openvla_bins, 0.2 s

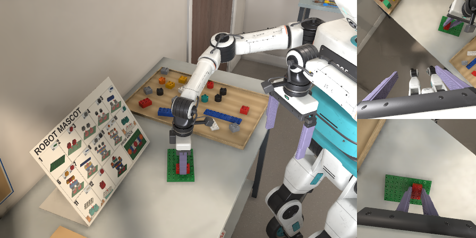R 15 168 1349, 0 78 63, 1 63 -78, 30. L 299 56 1086, 0 78 63, -42 -57 71, 128. Base. Camera 1001, 0 -78 -63

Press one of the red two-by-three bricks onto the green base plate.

128 127 127 128 128 128 0 128 128 128 128 128 128 255 128 128 128
